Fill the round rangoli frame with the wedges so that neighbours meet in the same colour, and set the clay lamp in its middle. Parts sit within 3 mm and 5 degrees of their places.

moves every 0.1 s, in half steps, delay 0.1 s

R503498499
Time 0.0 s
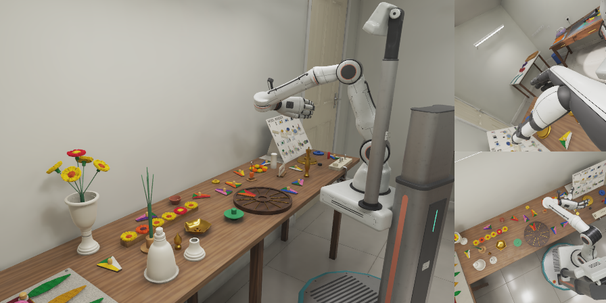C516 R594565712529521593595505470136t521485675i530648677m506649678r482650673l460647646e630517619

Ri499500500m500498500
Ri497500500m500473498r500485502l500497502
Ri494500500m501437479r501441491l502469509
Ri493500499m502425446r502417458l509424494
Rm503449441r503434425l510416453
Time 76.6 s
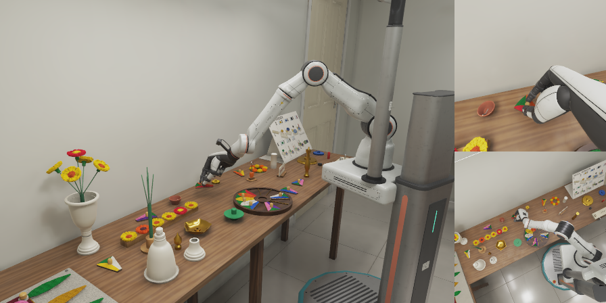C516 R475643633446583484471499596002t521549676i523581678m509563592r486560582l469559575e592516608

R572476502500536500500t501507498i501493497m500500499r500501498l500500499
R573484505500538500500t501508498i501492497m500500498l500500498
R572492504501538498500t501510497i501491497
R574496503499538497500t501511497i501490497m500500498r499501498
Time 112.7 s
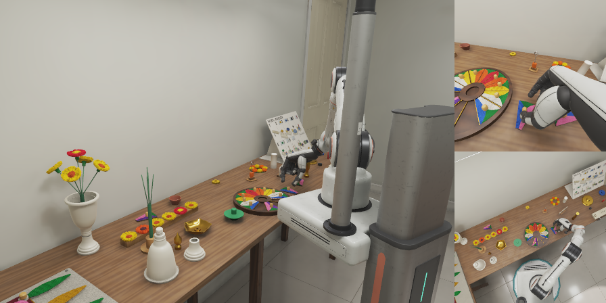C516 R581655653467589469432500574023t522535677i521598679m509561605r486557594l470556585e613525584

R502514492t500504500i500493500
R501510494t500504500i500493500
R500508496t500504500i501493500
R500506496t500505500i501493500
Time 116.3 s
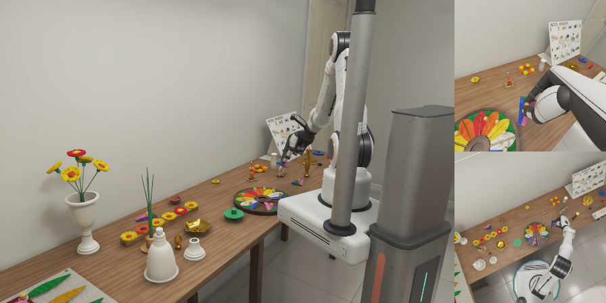C516 R573624654457590496507508599002t522548677i523578679m509564589r486561580l469559573e599492549

R489486486498534495500
R487490485500534496500
R487494480500536496500
R489498477500536496500
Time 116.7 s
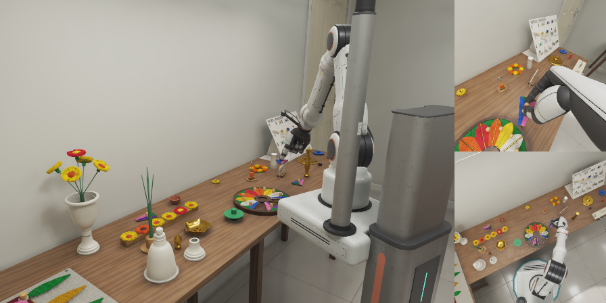C516 R570621651459591507535508593002t522548677i523578679m509564589r486561580l469559573e595488541

R492502476502536496500
R493506474502536496500
R494508472501536498500
R494512468501536498500
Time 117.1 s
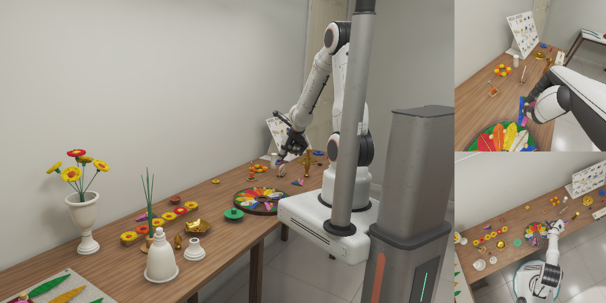C516 R569621647464591520560506580002t522548677i523578679m509564589r486561580l469559573e591487536

R494516468502534496500
R493518465502536496500
R494522463501536498500
R494524462503536499500
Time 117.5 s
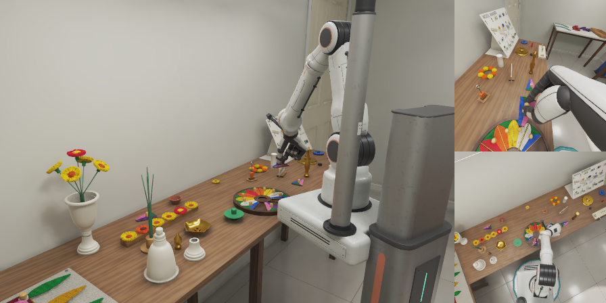C516 R568624640472591531580504560002t522548677i523578679m509564589r486561580l469559573e586487536

R495526460503536499500
R496526458501536498500
R496528458501536498500
R496530458501534498500
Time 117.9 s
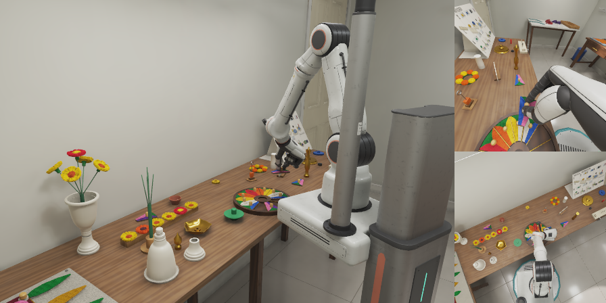C516 R568629631483590540594502535002t522548677i523578679m509564589r486561580l469559573e579490539

R495532455501536498500
R495534455501536498500
R495538455501536498500
R495540455501536498500
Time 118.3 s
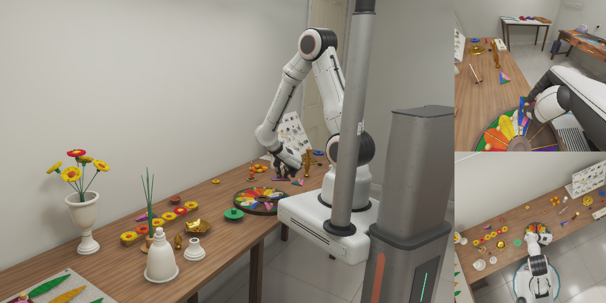C516 R567636622495589545600501508002t522548677i523578679m509564589r486561580l469559573e570494543

R495542455500534500500
R496542462500528500500
R497540470498522499500
R498538477498518499500
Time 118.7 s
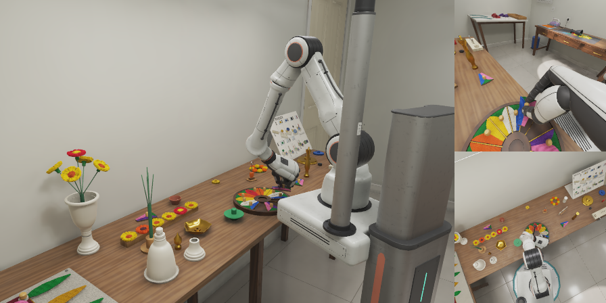C516 R567645613507589546599500484002t522548677i523578679m509564589r486561580l469559573e561501548

R499522488t502511497i502488496
R502506496499502502500t502507498i501492497
Rt502509498i502491497
Rt501507498i501494498m500500501
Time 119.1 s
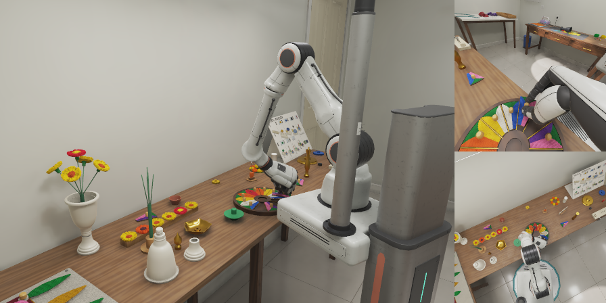C516 R567649611510589545598500478003t523547677i523578679m509564589r486561580l469559573e559503550

Rm500499503r500499502l501499501
Rm500499503l501499502
R502500501m500499503r500499502l501499502
R504500502
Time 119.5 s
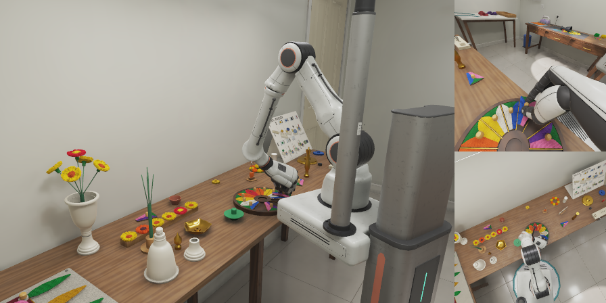C516 R567649611510589545598500478002t523547677i523579679m509563592r486560582l469558574e559503550

hold
hold
hold
R496502498500498500500
R495508497
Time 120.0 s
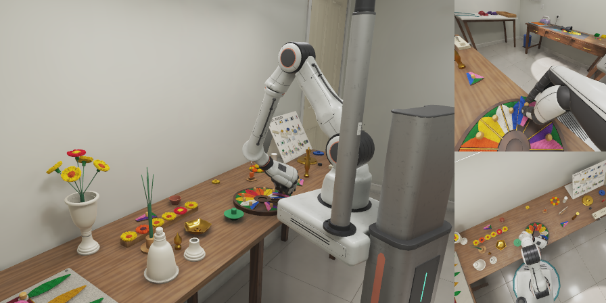C516 R567649611510589545598500479002t523547677i523579679m509563593r486560582l470558575e559503550

R496514498501498498500
R498520499
R500522500500498500500
R501524498
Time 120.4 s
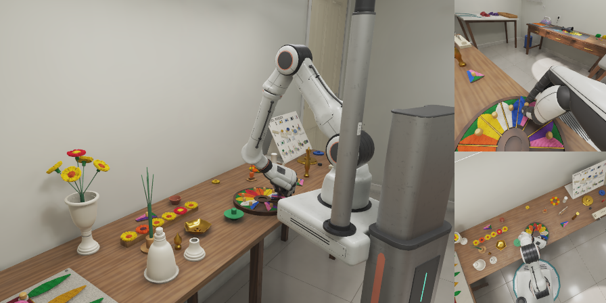C516 R566653611510589545598499480002t523547677i523579679m509563593r486560582l470558575e556506553

R501520498
R501514498
R503506499
hold
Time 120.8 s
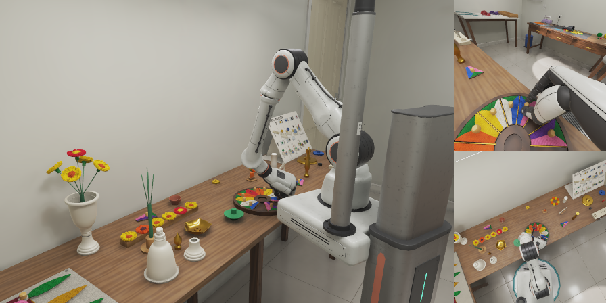C516 R566657611510589545598499480002t523547676i523579679m509563593r486560582l470558575e554508554

Ri501492498
Rt500508498i501491497m500501499
Rt500507499i501493498r500501499l500501499
Rt500502499i500498499m500500499r500500499l500500499
R501498498t500499500i500501500m500499501r500499500l500499500
R501496498i500501500r500500501l500499501
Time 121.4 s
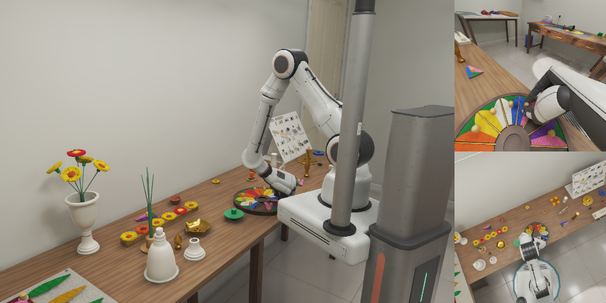C516 R566657611510589545598499480004t523546677i523580679m509563593r486559582l469558574e554508554

R503494499
R502488501t500499500i500501500
R502482501t500498500i500502500
R503476499t500492500i499511499m500500503r500499503l501500502
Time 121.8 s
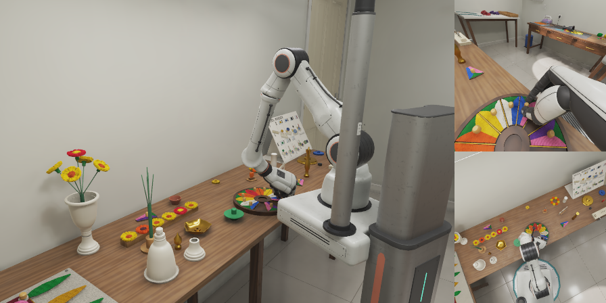C516 R566654611510589545598499480006t522545677i523581679m509563594r486560583l469558575e556507553

R503470499t499488500i498517500m500499507l500500504
R500464500t499486500i498517500m500499507l500500505
R503462504t499492500i499510500m499500507r499499503l500500504
R514460525t500498500m499500503
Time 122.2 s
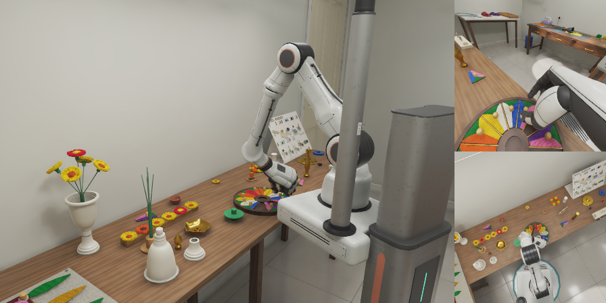C516 R566647611510589545598499481029t521530677i521599679m509562602r486558586l469557580e559502549

R527462549500498500500t500502500m500500503r500500503l501500502
R538472572t500503500m500500502r500500503l501500502
R546482587500496500500r500500503
R550494592r500500503l500499501
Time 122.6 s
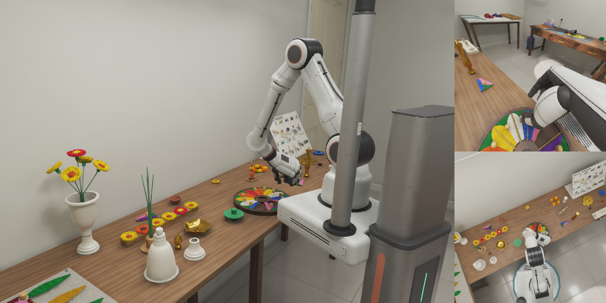C516 R574641626509589544598499483027t521533677i521601679m509562605r486558590l469557583e567500553

R550500592503496499500r500500503
R552504593503494499500r500499502l501499501
R551508590
R553512591502496501500l501499501
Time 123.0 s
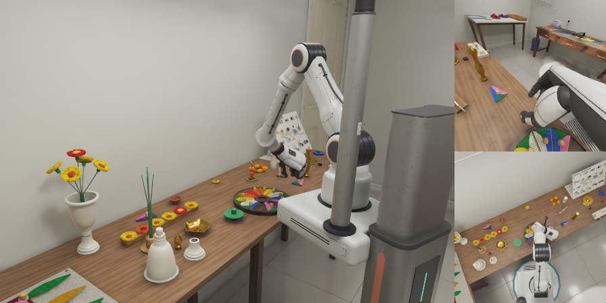C516 R585642646507589544599499485027t521533677i521601679m509562605r486557593l470556584e573505562

R552518588502494501500
R550522580502494501500
R541524570
R529526554503496499500
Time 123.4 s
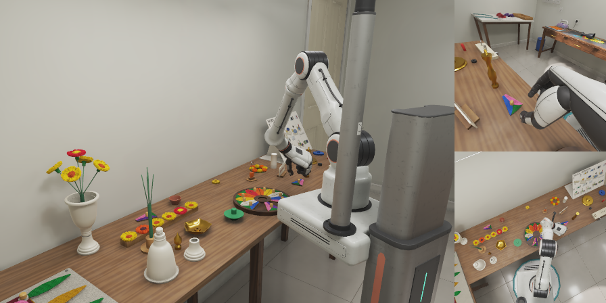C516 R595646664505590544599500489027t521533677i521601679m509562605r486557594l470555585e578512572

R519528538
R509532527
R504536520
R502524510502500501500
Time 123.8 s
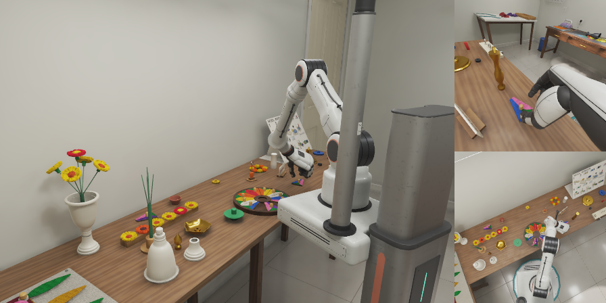C516 R598654671505590544600499490027t521533677i521601679m509562605r486557594l470555585e578519579

hold
R499498497
hold
hold
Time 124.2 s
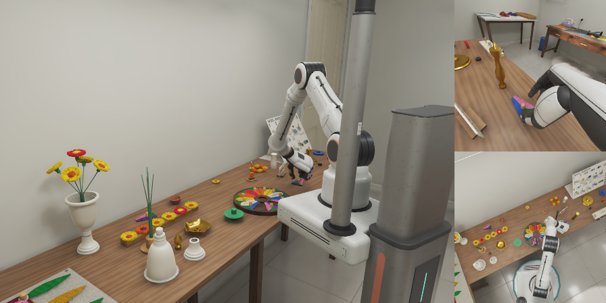C516 R598655672505589545600500490027t521533677i521601679m509562605r486557594l470555585e578520579

hold
hold
R499498497
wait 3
R501504503t500505500i500493500
R502510505
R503512508t500505500i500492500
